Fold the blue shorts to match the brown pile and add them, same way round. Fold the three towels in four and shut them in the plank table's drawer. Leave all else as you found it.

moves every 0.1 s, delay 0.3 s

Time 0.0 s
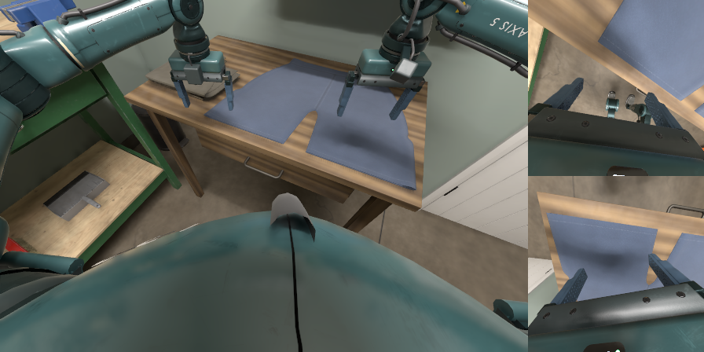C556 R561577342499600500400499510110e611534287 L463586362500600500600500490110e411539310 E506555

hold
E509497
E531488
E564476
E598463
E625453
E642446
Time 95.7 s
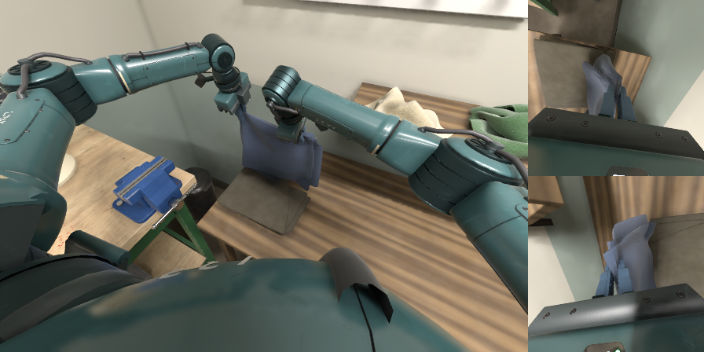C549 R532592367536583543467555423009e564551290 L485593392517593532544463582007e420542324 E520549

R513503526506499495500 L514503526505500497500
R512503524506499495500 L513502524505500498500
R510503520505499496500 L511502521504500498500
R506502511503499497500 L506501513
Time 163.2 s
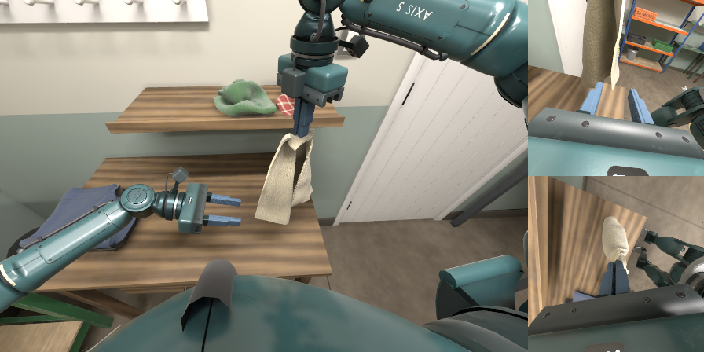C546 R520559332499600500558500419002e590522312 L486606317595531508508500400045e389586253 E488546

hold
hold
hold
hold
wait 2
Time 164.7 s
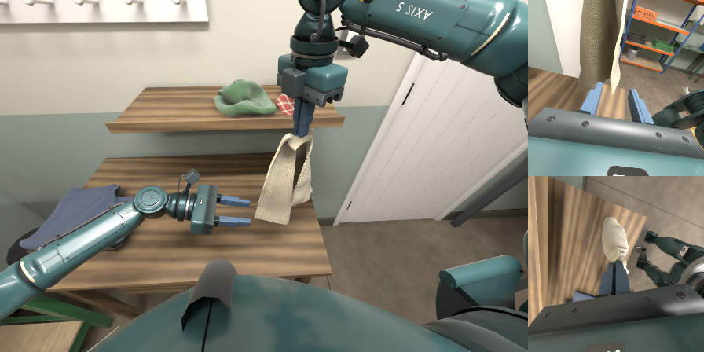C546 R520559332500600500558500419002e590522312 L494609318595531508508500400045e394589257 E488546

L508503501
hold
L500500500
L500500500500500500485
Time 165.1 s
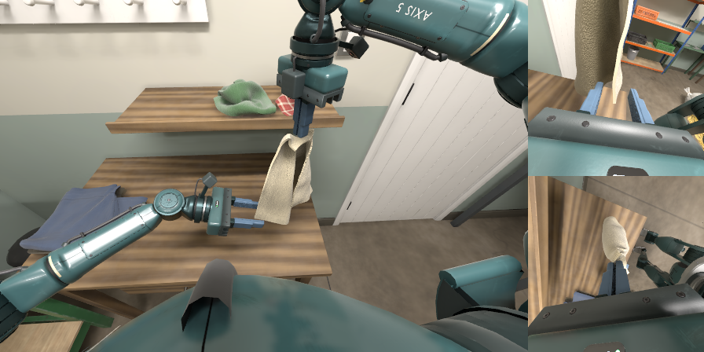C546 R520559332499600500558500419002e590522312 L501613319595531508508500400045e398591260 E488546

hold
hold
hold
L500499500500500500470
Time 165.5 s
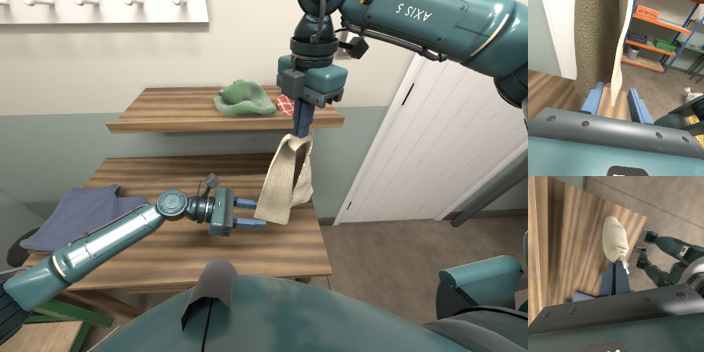C546 R520559332499600500558500419002e590522312 L501613319595531508508500400035e398591260 E488546

hold
hold
hold
hold
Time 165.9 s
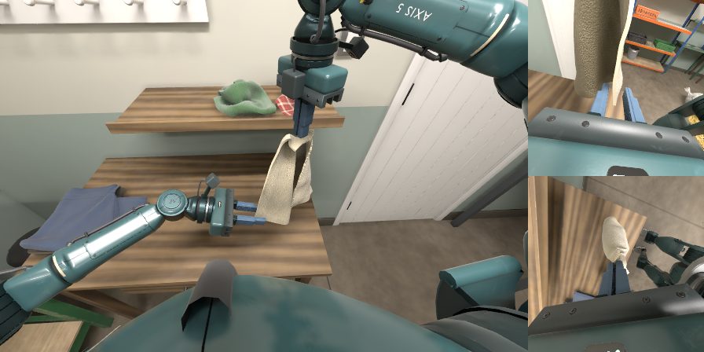C546 R520559332499600500558500419002e590522312 L501613319595531508508500400017e398591260 E488546

hold
hold
hold
R500501500500502500500 L493498501500500504500
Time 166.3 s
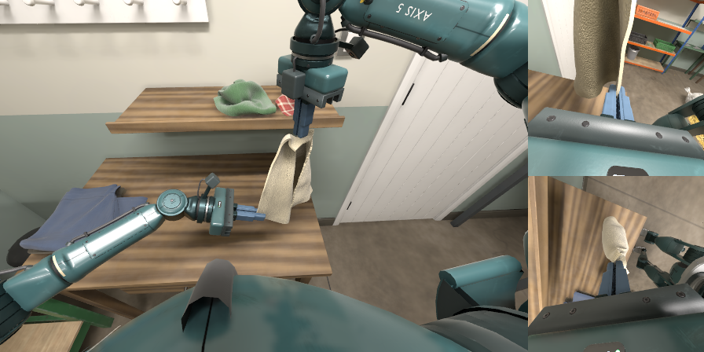C546 R520559332499600500558500419002e590522312 L501613319595531508508500400003e398591260 E488546

R500503499500503500500 L485495502500500508500
R500505499500504500500 L480492502499500510500
R501505499500504500500 L478491502499501511500
R501505499500505500500 L477490503499501513500
R500506498500505500500 L476489503499501514500
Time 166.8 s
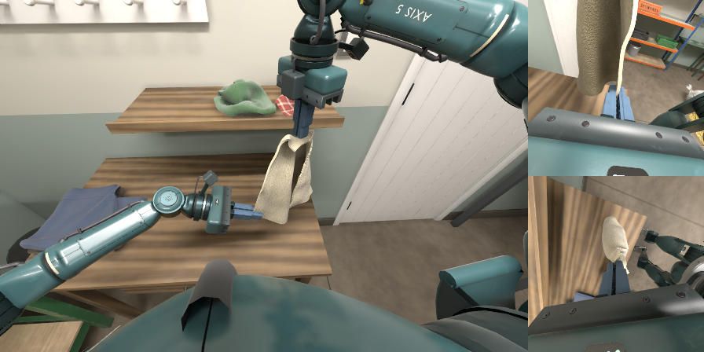C546 R520560332499600500556500417002e590523312 L497611319592538508509501400003e394585261 E488546

R500507498500506500500 L476488503499501514500
R501508498500506500500 L476487503499501515500
R501509498500506500500 L478485503498501516500
R501509498500506500500 L480484504498500516500
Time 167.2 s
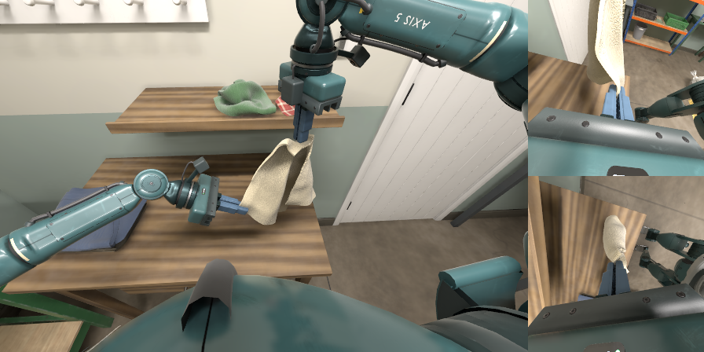C546 R520563332500600500550500414002e591524312 L487607320584554507508501400003e388575264 E488546

R501510498500506500500 L481484504499500516500
R501510499500506500500 L482484504499501516500e499471512
R501510499500506500500 L483482504499501516500e502473513
R501510498500506500500 L484481504499501516500e504474513
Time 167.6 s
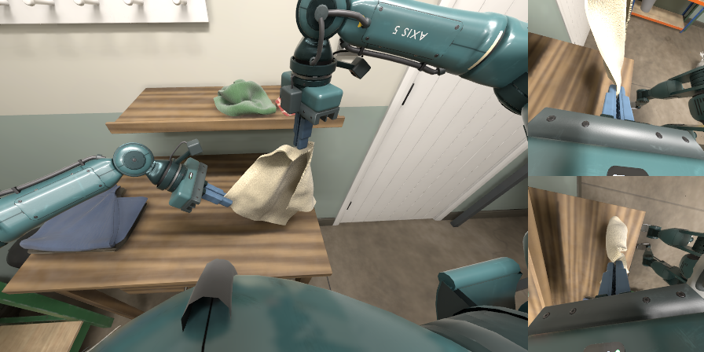C546 R521566331500600500543500410002e592525311 L478600322569572505507500400003e386564268 E488546

R501511498500506500500 L485482503499501516500
R501512498500506500500 L485482504499501516500
R501512498499505500500 L487483504499501515500
R501511498500505500500 L489483503499500514500
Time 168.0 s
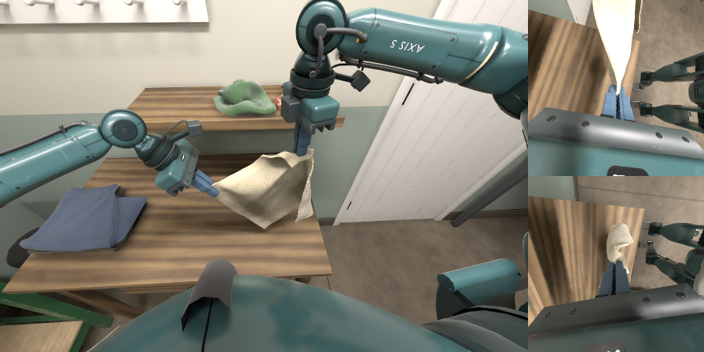C546 R521571330500600500535500406002e593527311 L470592323551586503506500400003e387553273 E488546

R501510498500505500500 L491484503499500513500
R501509498500505500500 L493484503500501512500
R501509499500504500500 L495486503500501510500
R501508499500503500500 L496488502499501509500
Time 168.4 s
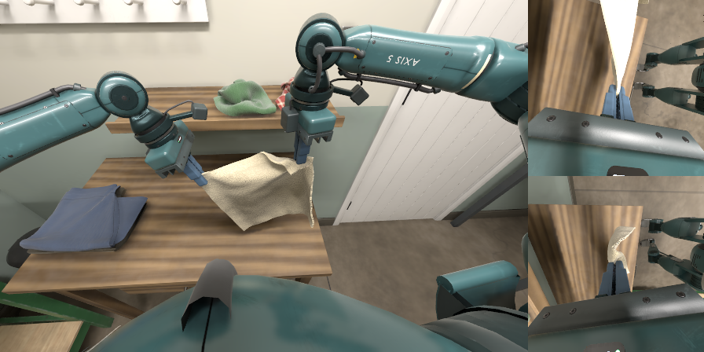C546 R522576329500600500528500404002e594529311 L465585325531595502506500400003e391544278 E488546

L497493501
L499497500500500502500
hold
hold
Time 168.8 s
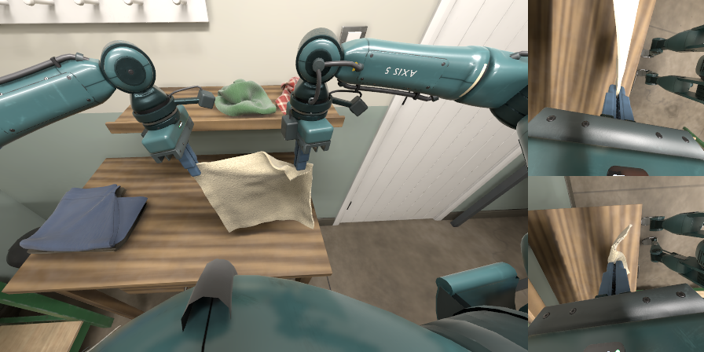C546 R522579329500600500523500403002e594530311 L463579326517598501505500400003e395539281 E488546

hold
hold
hold
hold
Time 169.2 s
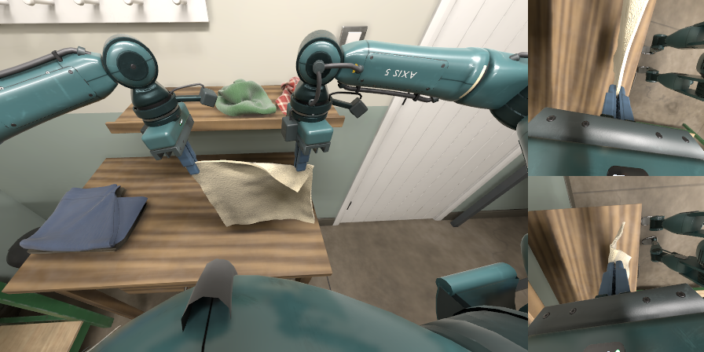C546 R522579329500600500523500403002e594530311 L463579326517599501505500400003e395539281 E488546

hold
hold
hold
hold
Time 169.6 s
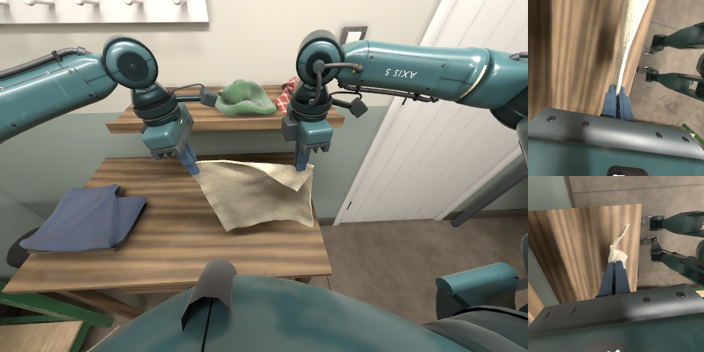C546 R522579329500600500523500403002e594530311 L463579326517599501505500400003e395539281 E488546

hold
hold
hold
hold
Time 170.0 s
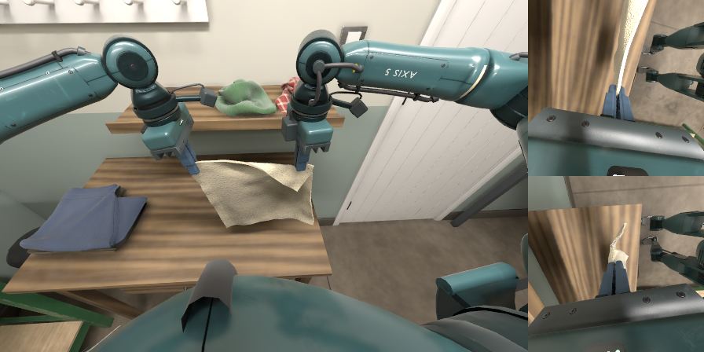C546 R522579329500600500523500403002e594530311 L463579326517599501505500400003e395539281 E488546

hold
hold
hold
hold
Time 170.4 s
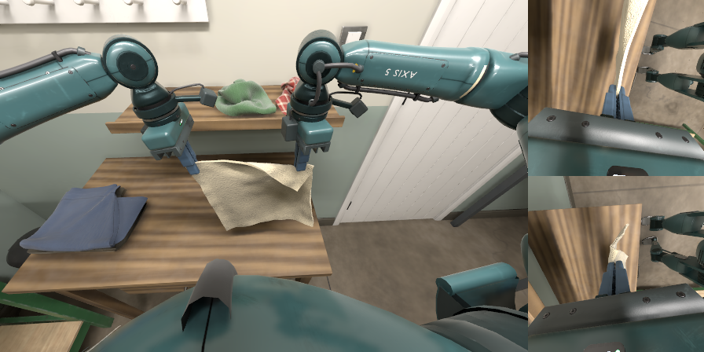C546 R522579329500600500523500403002e594530311 L463579326517599501505500400003e395539281 E488546

hold
hold
hold
hold
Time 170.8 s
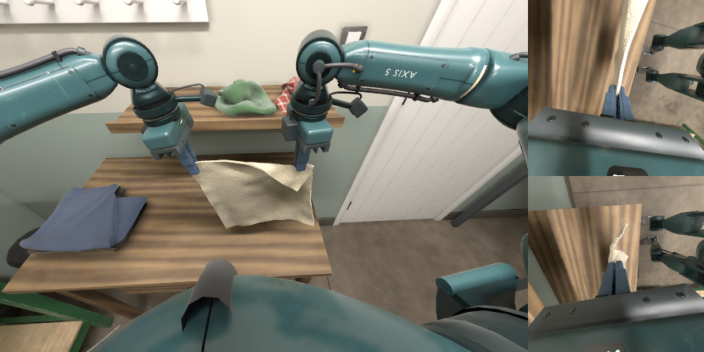C546 R522579329500600500523500403002e594530311 L463579326517599501505500400003e395539281 E488546

hold
hold
hold
hold
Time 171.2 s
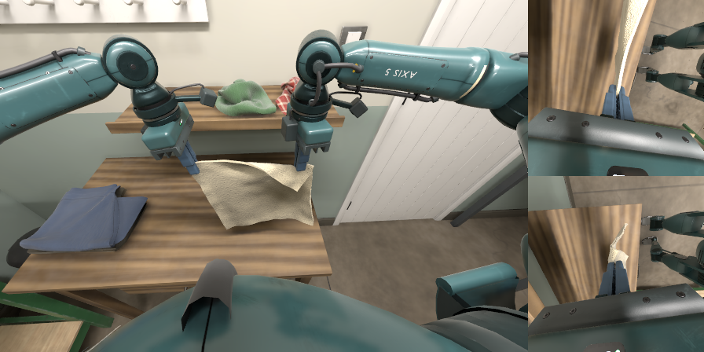C546 R522579329500600500523500403002e594530311 L463579326517599501505500400003e395539281 E488546

R499505500499501504500 L504493501500500505500
R497510500498501509500 L508485501499500509500
R497514500497500513500 L513479501499500513500
R497516500497500515500 L514476500499500515500e532470516
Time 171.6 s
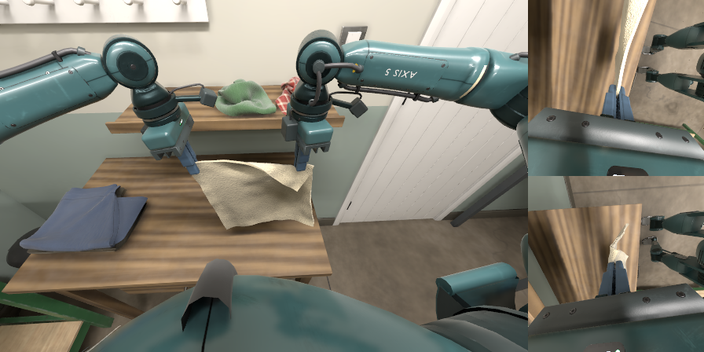C546 R522580329498600500522500403002e595531311 L463578326515599501505500400003e397538282 E488546

R496517499496501516500 L515474500500501517500e538461514
R495517499496501516500 L516472501500501517500e541455509
R495516500496500516500 L515472501499500517500e543454504
R496516500497500516500 L514473501499500516500e543457499
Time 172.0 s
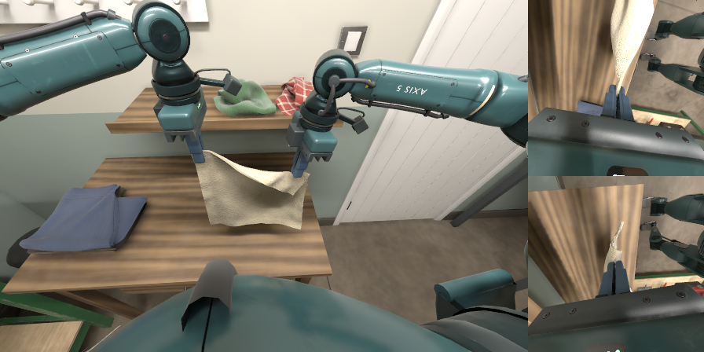C546 R520586329477597495522500402002e603538307 L469568326494600500505500400003e409525288 E488546

R497514500497500514500 L512477500499500514500e540464496
R497511499497500511500 L510481500500500511500e534473495
R498506500498501506500 L506489501500500506500e520486497
R499502500 L502496501
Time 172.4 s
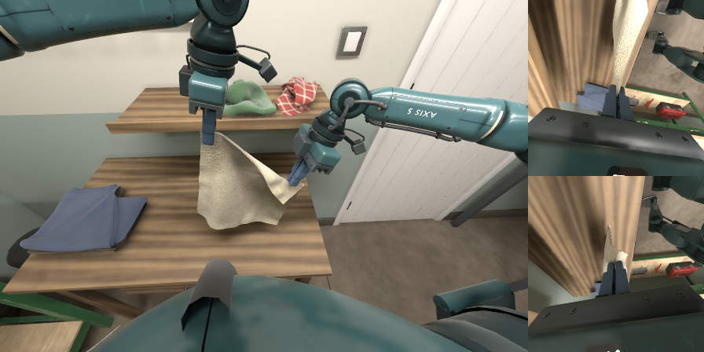C546 R518593329456590490522500402002e609545301 L475557327471596498505500400003e427508289 E488546

R499500500500500500500 L499500500
hold
hold
hold
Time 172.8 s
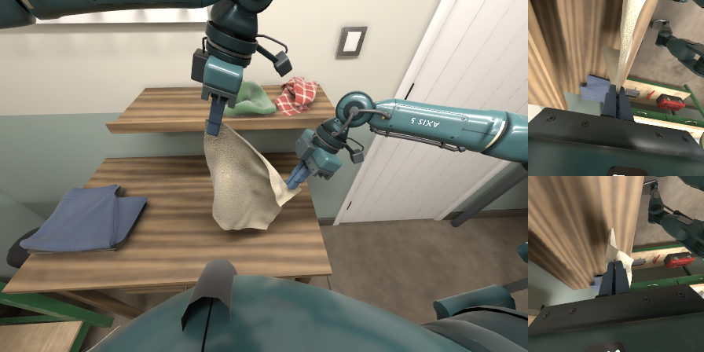C546 R518594329451587489522500402002e610546300 L477554327466594498505500400003e432504288 E488546

hold
hold
hold
hold
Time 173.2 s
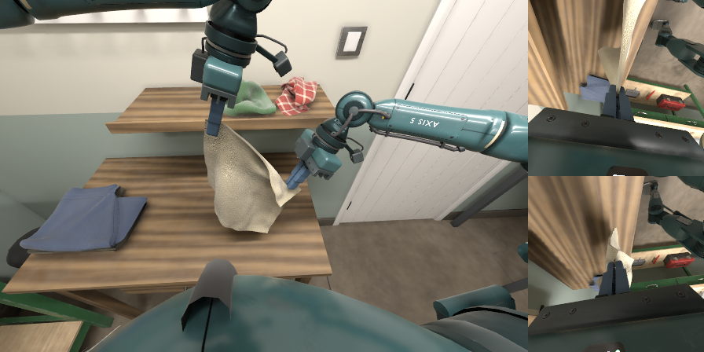C546 R518594329452587489522500402002e610546300 L477554327466594498505500400003e432504288 E488546

hold
hold
hold
R506499500500500502533
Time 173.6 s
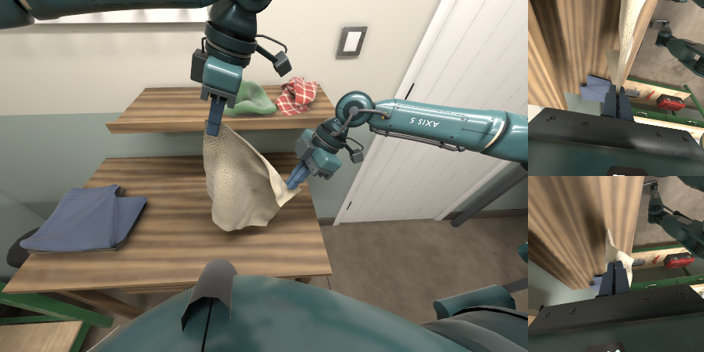C546 R518594329452587489522500402002e610546300 L477554327466594498505500400003e432504288 E488546

R512497501499500504534
R515497501498500506500
R515498501498500508521
R515500500498500510500
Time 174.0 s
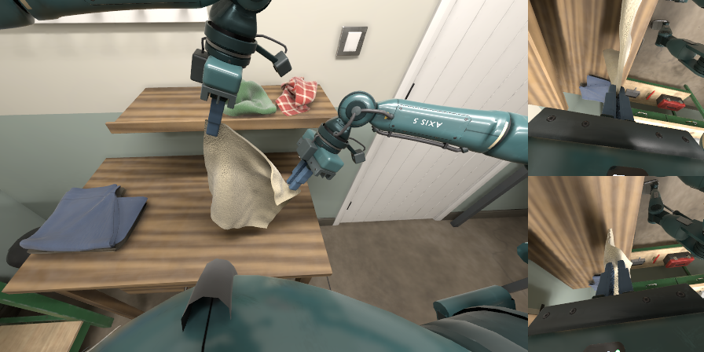C546 R520594329449585489522500402017e613546298 L477554327466594498505500400003e432504288 E488546

R515500500498500511504
R514501500497500511500
R513503501497500511500
R512505501497500512500
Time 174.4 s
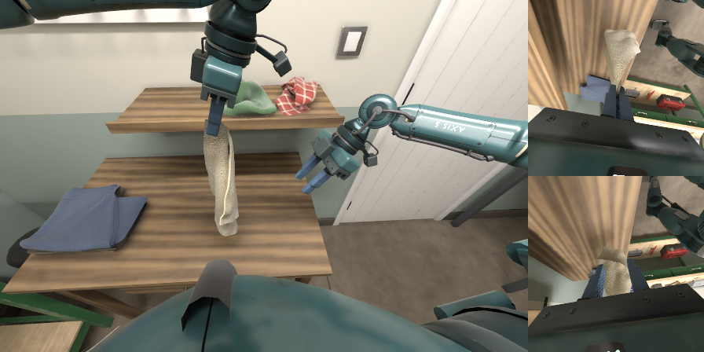C546 R526593329438577486522500402039e619548290 L477554327466594498505500400003e432504288 E488546

R511507500497500512503
R509509500497500511500
R507511500498500511500
R504514500498500510500
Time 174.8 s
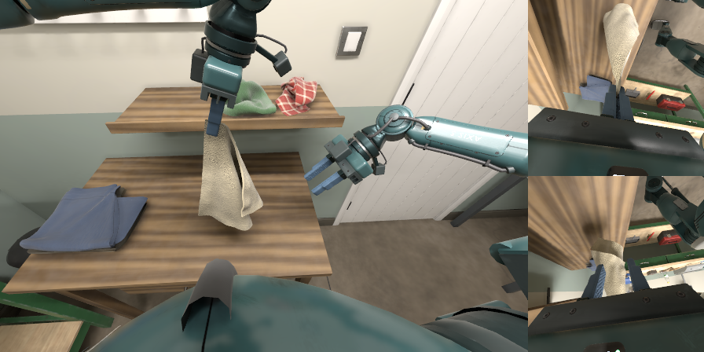C546 R532595329426565483522500402042e623550284 L477554327466594498505500400003e432504288 E488546

R503515500498500509500
R501515500498500508500
R500514500498500507503
R500509499
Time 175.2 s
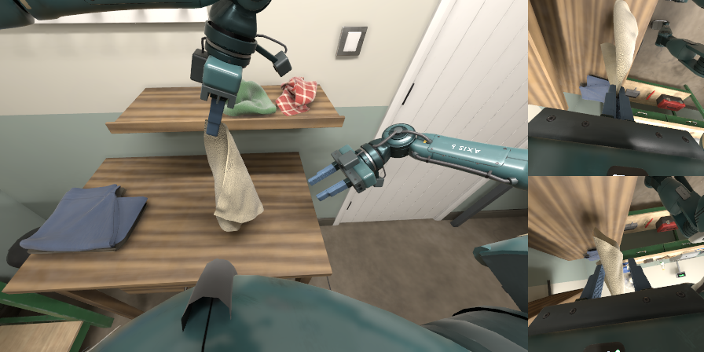C546 R534600330417553481522500402042e623553283 L477554327466594498505500400003e432504288 E488546

R500503499499500502500
hold
R500500500500500500500
hold
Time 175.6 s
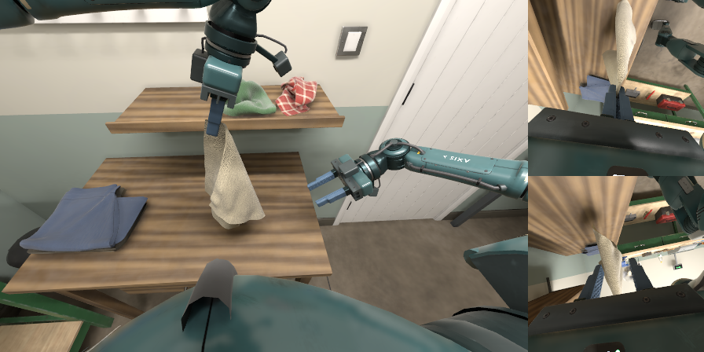C546 R534604330414547480522500402045e623555283 L477554327466594498505500400003e432504288 E488546

hold
hold
hold
hold
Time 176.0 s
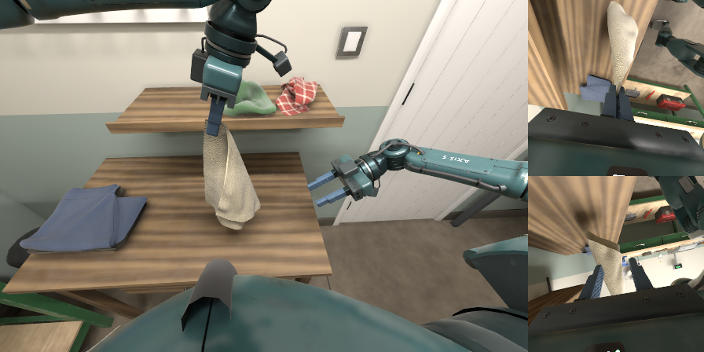C546 R534604330414547480522500402045e623555283 L477554327466594498505500400003e432504288 E488546

hold
hold
hold
hold
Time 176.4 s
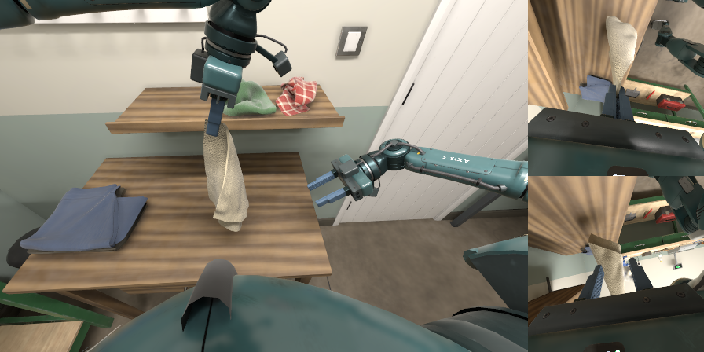C546 R534604330414547480522500402045e623555283 L477554327466594498505500400003e432504288 E488546

hold
hold
hold
hold
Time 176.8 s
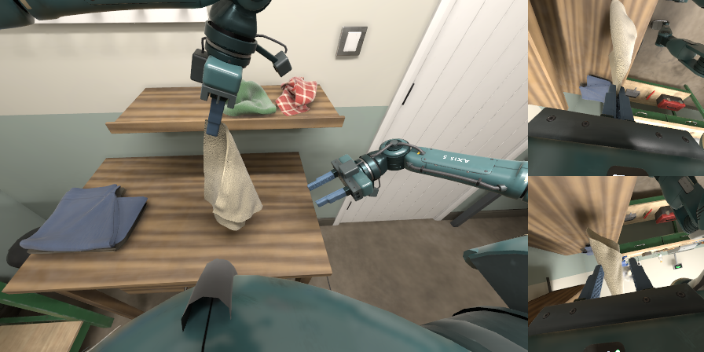C546 R534604330414547480522500402045e623555283 L477554327466594498505500400003e432504288 E488546

hold
hold
hold
hold
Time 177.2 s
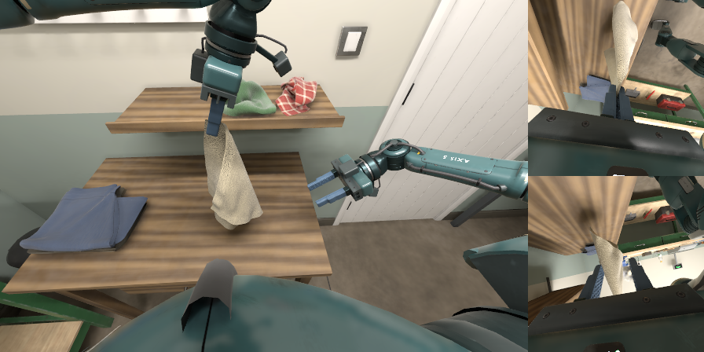C546 R534604330414547480522500402045e623555283 L477554327466594498505500400003e432504288 E488546

hold
hold
hold
hold
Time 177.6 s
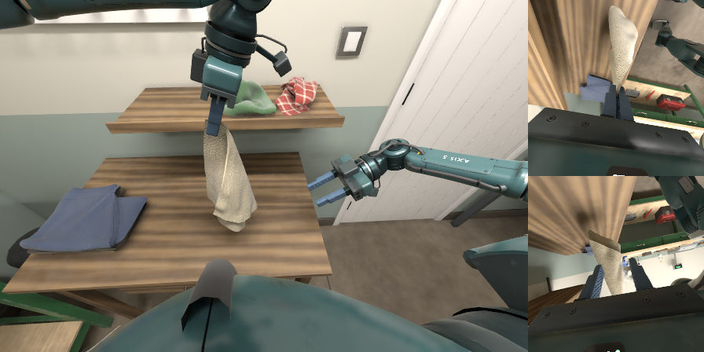C546 R534604330414547480522500402045e623555283 L477554327466594498505500400003e432504288 E488546

hold
hold
hold
hold
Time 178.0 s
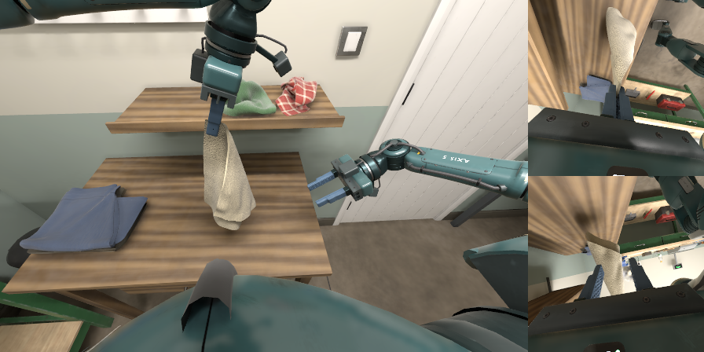C546 R534604330414547480522500402045e623555283 L477554327466594498505500400003e432504288 E488546

hold
hold
hold
hold
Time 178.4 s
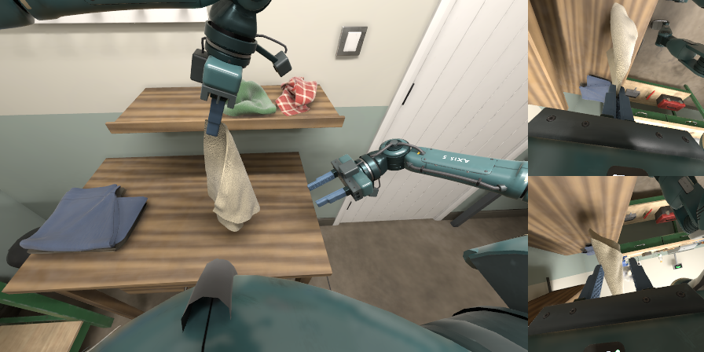C546 R534604330414547480522500402045e623555283 L477554327466594498505500400003e432504288 E488546

hold
hold
hold
hold
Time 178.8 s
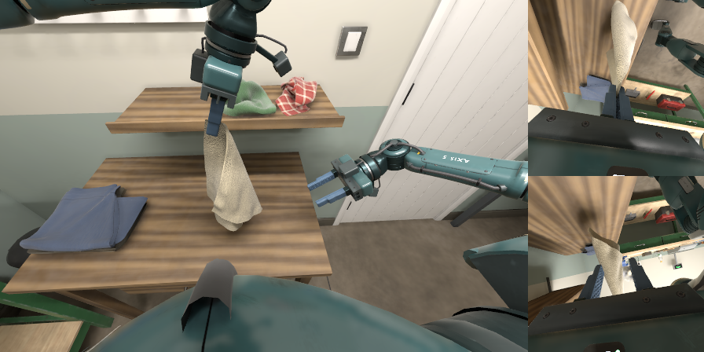C546 R534604330414547480522500402045e623555283 L477554327466594498505500400003e432504288 E488546

hold
hold
hold
hold
